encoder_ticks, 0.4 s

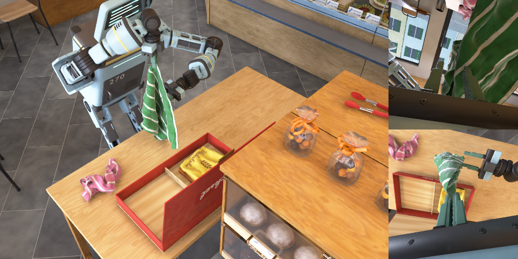R joints 151 10 -83 65 -60 116 -139, 455 -43 511, 0 0 -100, -41 91 0, 2. L joints 93 49 -81 122 136 -23 -56, 401 -4 255, -3 -99 -17, 99 -1 -10, 34. Torso joints 435. Base. Camera 1579 -834 1433, -54 48 -69, 68 73 -2
3761,2156,1108,2791,1369,3363,466,2,3108,2605,1127,3433,3595,1785,1411,34,435,0,0,2048

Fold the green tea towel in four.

3762,2156,1108,2791,1369,3364,466,6,3128,2592,1102,3431,3603,1805,1407,34,435,0,0,2048
